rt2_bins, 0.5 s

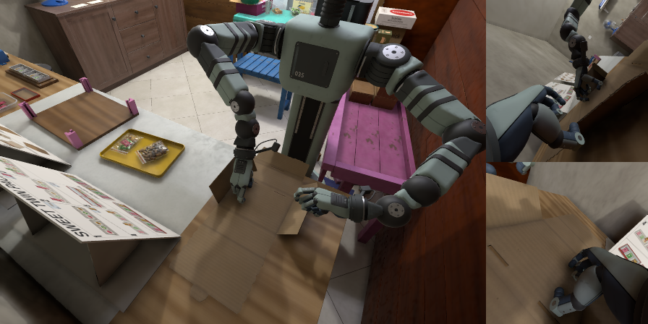R 542 2 801, 0 20 -98, 99 16 3, 28, tips 12 11 90, 13 68 92, 5 36 62, -8 34 56. L 536 163 863, 17 -59 -79, -21 77 -61, 25, tips 13 -14 89, 13 -67 91, 5 -37 62, -8 -34 56. Base. Camera 911 187 1380, -60 -33 -73, -51 86 3

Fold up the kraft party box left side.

0 128 127 128 128 128 128 161 129 128 128 128 128 128 128 128 128 128 128 128 131 75 136 155 135 128 156 127 131 129 128 128 128 128 128 128 128 128 128 128 128 128
